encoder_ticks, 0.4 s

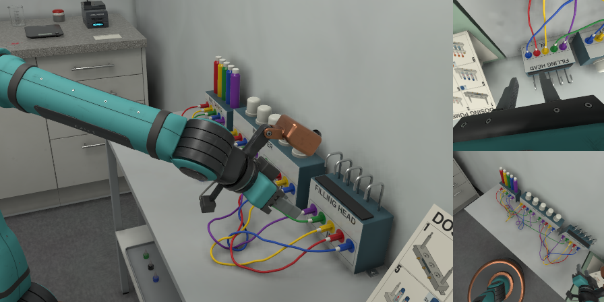R joints 34 -14 116 42 45 -60, 596 -237 208, 75 6 -66, -8 100 0, 40. Camera 240 -906 710, 29 84 -46, 95 -32 2
2438,1887,3370,2526,2560,1360,40

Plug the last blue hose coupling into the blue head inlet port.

done
